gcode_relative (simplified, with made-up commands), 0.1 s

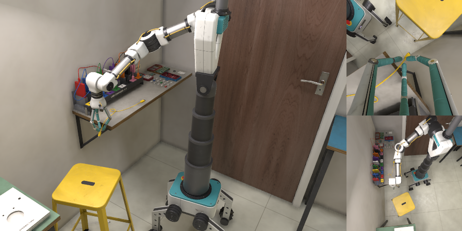R 536 169 803, 0 -1 -100, 96 28 0, 14, tips 0 -13 199, 12 7 199, -11 7 199. Base. Camera -279 1326 1737, 27 -81 -52, -94 -34 4

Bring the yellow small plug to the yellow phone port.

G91 G1 X0.2 Y-0.3 Z-0.3 A0.0 B0.0 C0.0 S5.2
M100 (thumb) 0.0 1.5 0.0
M100 (index) -1.5 -1.1 0.0
M100 (middle) 0.9 -0.7 -0.2
